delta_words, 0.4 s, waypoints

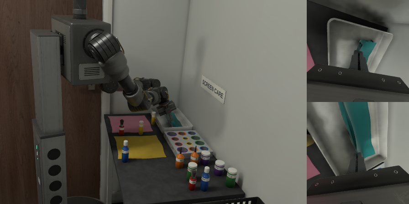R 167 742 1698, 41 91 10, 88 -42 22, 3. L 125 743 1863, 41 91 10, 88 -42 22, 3. Base. Camera 797, 3 34 94, 100 -7 0

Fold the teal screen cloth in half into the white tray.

R left 16 down 15 near 4 tipleft 2 close 2 L left 16 down 15 near 5 tipleft 2 close 3 B500500500
